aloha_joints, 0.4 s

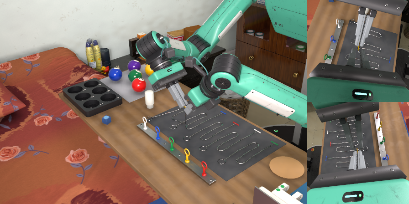R joints 46 6 -29 79 -113 96 -57, 646 21 99, -11 67 -73, 99 17 1, 2. L joints 43 19 -33 93 -115 90 -36, 640 57 95, 10 -59 -80, -98 -18 0, 14. Torso joints 528. Camera 1166 804 672, -40 -76 -51, -86 50 -6
[0.749, 0.334, -0.575, 1.628, -2.015, 1.565, -0.636, 0.13, 0.804, 0.109, -0.510, 1.381, -1.967, 1.675, -1.001, 0.02, 0.528]

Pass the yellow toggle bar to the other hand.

[0.749, 0.334, -0.574, 1.627, -2.014, 1.566, -0.637, 0.00, 0.804, 0.109, -0.510, 1.380, -1.966, 1.675, -1.002, 0.00, 0.528]
